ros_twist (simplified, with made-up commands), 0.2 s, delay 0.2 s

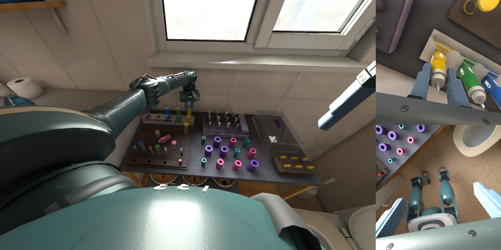R 328 -129 468, 0 0 -100, 0 -100 0, 110. L 620 359 101, 0 0 -100, -68 74 0, 25. Base. Head 32 47. Camera 97 42 604, 58 36 -73, 53 -85 0

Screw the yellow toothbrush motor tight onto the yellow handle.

right_twist: {linear: {x: 0.000, y: 0.000, z: 0.000}, angular: {x: 0.00, y: 0.00, z: 0.00}}
right_gripper: {position: 0.110}
left_twist: {linear: {x: -0.001, y: -0.003, z: 0.000}, angular: {x: 0.00, y: 0.00, z: 1.95}}
left_gripper: {position: 0.040}
cmd_vel: {linear: {x: 0.000, y: 0.000}, angular: {z: 0.00}}
head: {pan: 0.00, tilt: 0.00}
